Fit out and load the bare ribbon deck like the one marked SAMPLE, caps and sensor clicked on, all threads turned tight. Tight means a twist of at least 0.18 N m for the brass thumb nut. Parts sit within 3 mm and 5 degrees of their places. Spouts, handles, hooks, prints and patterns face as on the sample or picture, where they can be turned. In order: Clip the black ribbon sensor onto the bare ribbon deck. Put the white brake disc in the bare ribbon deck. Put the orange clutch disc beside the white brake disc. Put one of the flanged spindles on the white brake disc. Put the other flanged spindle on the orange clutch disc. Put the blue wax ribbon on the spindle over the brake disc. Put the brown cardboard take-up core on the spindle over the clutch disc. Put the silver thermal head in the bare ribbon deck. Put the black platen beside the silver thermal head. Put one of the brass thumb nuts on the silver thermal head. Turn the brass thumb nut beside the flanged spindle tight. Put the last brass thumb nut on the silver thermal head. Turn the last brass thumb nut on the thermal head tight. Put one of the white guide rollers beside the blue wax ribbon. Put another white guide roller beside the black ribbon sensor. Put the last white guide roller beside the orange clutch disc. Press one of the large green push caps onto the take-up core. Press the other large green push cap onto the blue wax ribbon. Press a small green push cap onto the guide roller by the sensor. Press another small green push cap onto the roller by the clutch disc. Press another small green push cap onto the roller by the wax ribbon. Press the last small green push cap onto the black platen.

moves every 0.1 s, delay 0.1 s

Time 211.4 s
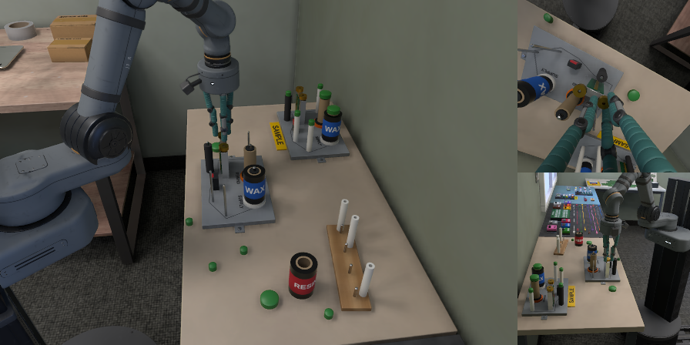C538 R476649482500600500409500542024e444544445

R501501500500553500500
R501501500500553500500
R501501499500553500500
R501501499500553500500
R501501499500553500500
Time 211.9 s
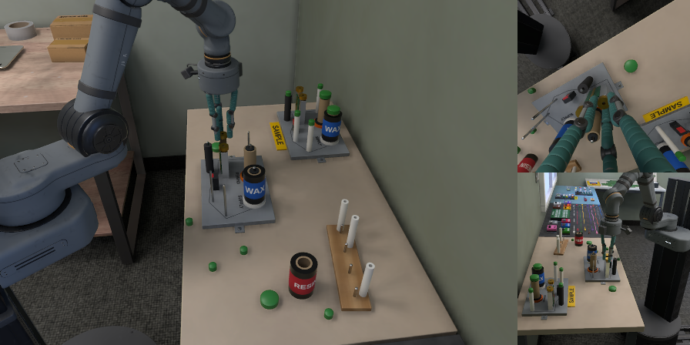C538 R476649482500600500484500599024e442543447

R501501499500553500500
R501501499500553500500
R501501499500553500500
R501501499500553500500
R501501499500552500500
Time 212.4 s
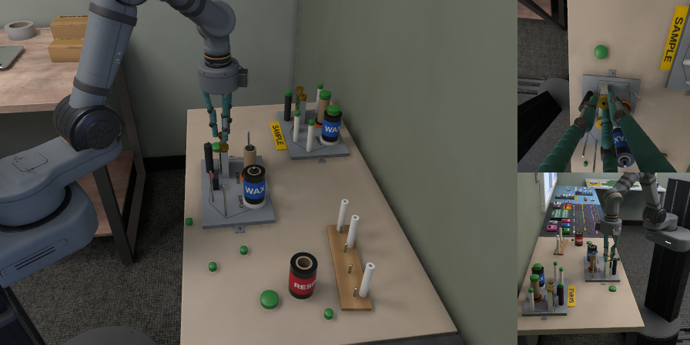C538 R476649482499600500573500568024e439544449

R501501499500552500500
R501501499500553500500
R501501499500553500500
R501501499500553500500
R501501499500549500500
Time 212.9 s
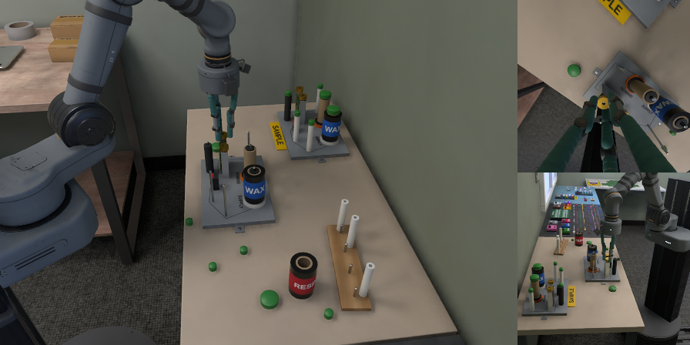C538 R476649482499600500598501478024e437544451

R501501499500531500500
hold
R501501499500502500500
hold
hold
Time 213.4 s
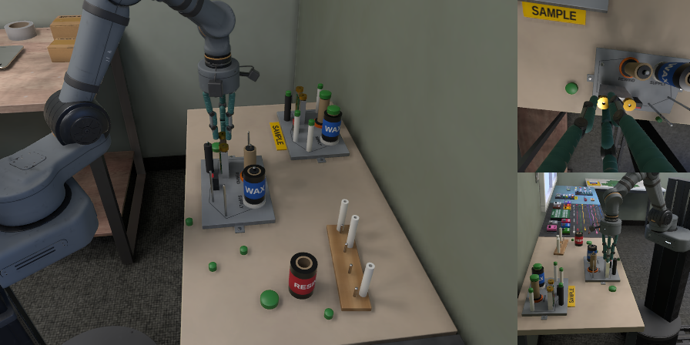C538 R476649482499600500582501443024e436544452

R500500500500500500500
hold
hold
hold
R500500500500500500510
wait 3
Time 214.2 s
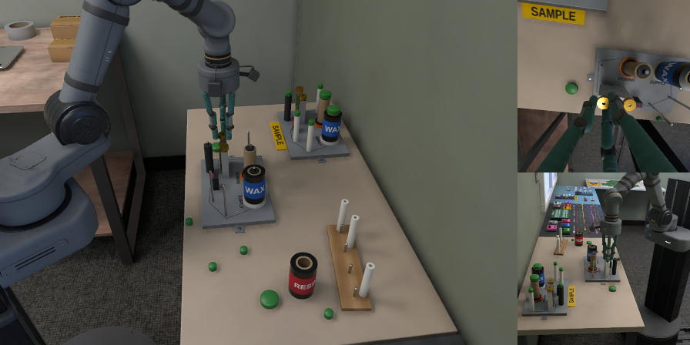C538 R476649482499600500582501443032e436544452

R500500500500498500500
R501500500500481500500
R501501499500459500500
R501501499500447500500
R500501500500445500500
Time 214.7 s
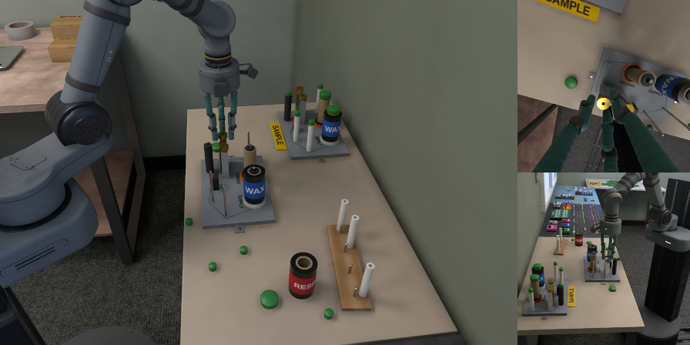C538 R476649482499600500598501479034e438544451

R500500500500444500500
R500500500500444500500
R500500500501445500500
R500500500501445500500
R500500500500445500500
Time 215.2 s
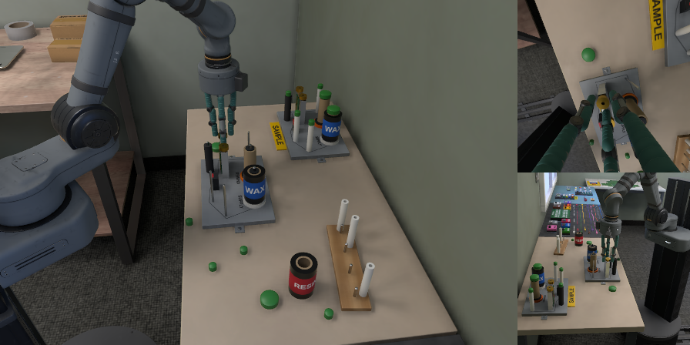C538 R476649482500600500568500573034e440543449

R500500500500444500500
R500500500500444500500
R500500500500445500500
R500500500500445500500
R500500500500445500500
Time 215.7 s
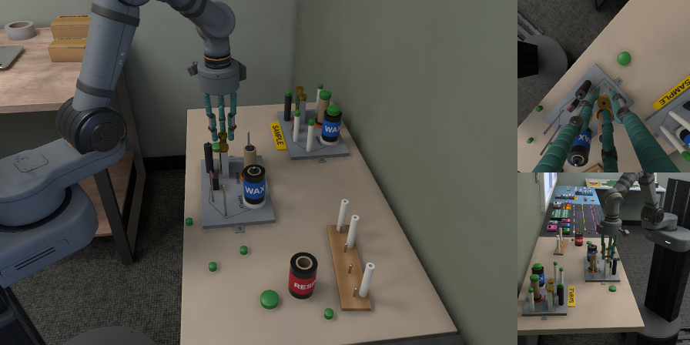C538 R476649482500600500473500596034e442543446

R500500500500444500500
R500500500500444500500
R500501500499445500500
R500501500499445500500
R500500500500445500500
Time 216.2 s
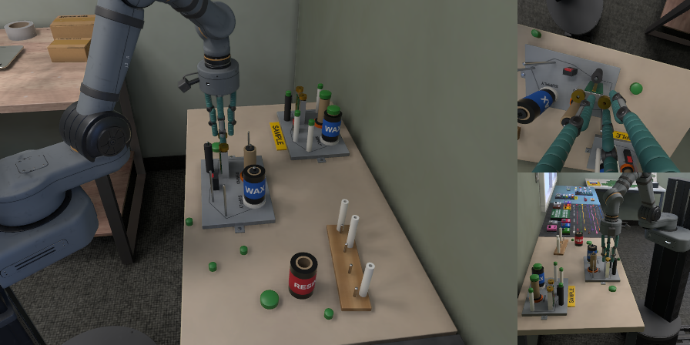C538 R476649482500600500404500527034e444544444

R500500500500444501500
R500500500500444500500
R500500501500445500500
R499500500500445500500
R500500500500445500500
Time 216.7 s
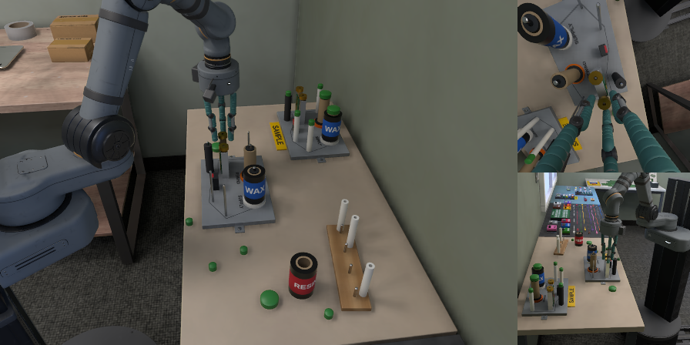C538 R476649482500600500427500431034e446544442

R500500500500444500500
R500500500500446500500
R500500500500463500500
R500500500500485500500
R500500500500497500500
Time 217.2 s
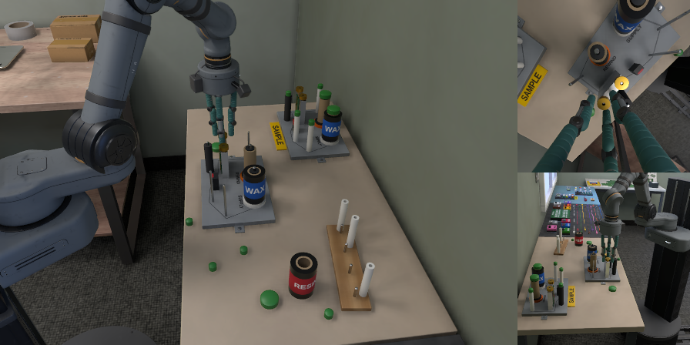C538 R476649482499600500503500400034e447545441

hold
R500500500500500500480
hold
hold
hold
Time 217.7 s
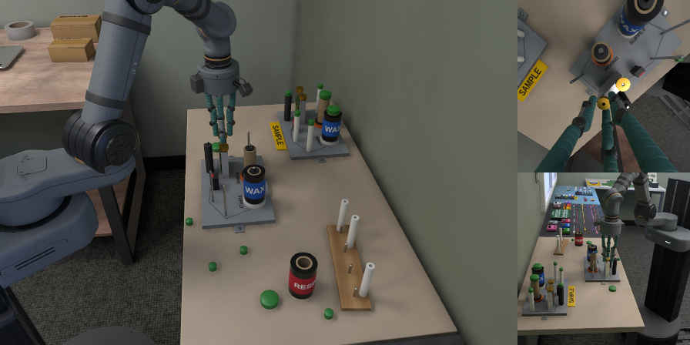C538 R476649482500600500504500400025e447545441

hold
hold
R500500500500502500500
R500500500500519500500
R500500500500540500500
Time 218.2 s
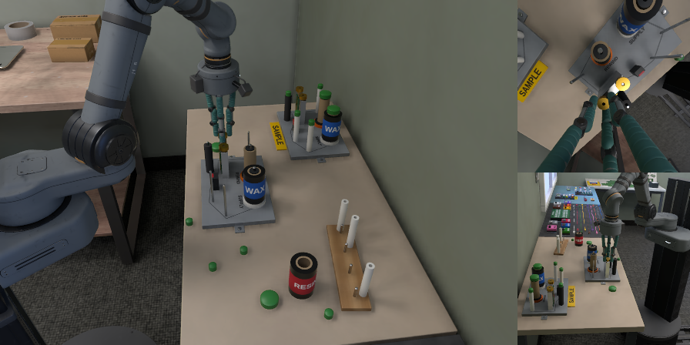C538 R476649482500600500493500400025e447545441

R500500500500552500500
R500500500500555500500
R501500500500555500500
R501500500500555500500
R501500500500555500500
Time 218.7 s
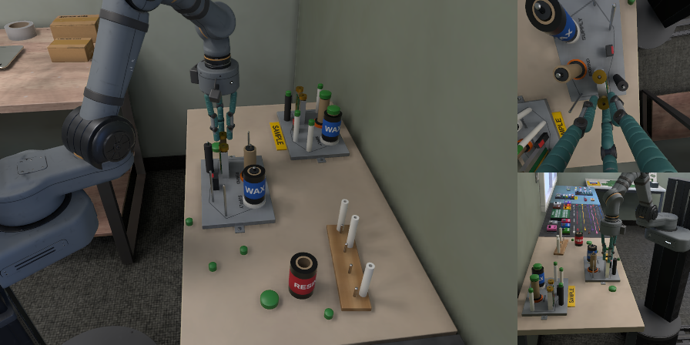C538 R476649482500600500413500451025e445544443

R501500500500556500500
R501500500500556500500
R501500500500555500500
R501500499501555500500
R501500499501555500500
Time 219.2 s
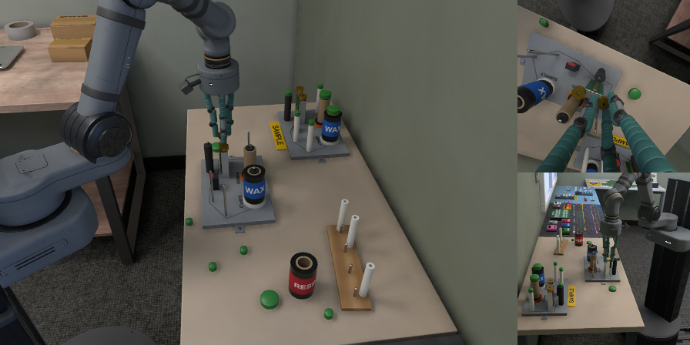C538 R476649482500600500413500549024e444544445

R501500499500555500500
R501500499500556500500
R501500499500556500500
R501500499500555500500
R501500499500555500500
